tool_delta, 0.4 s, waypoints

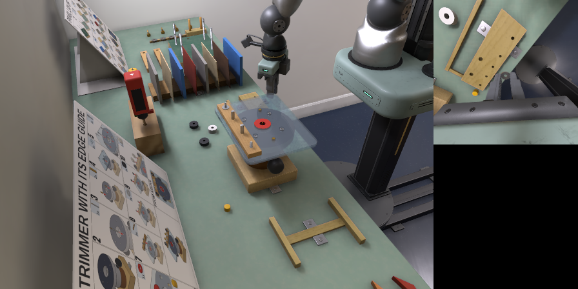R 141 575 892, 3 100 4, 50 -5 86, 16. Base. Camera 641, -3 66 75, 100 5 0

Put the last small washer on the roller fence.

R472410393504497494498 B500500500
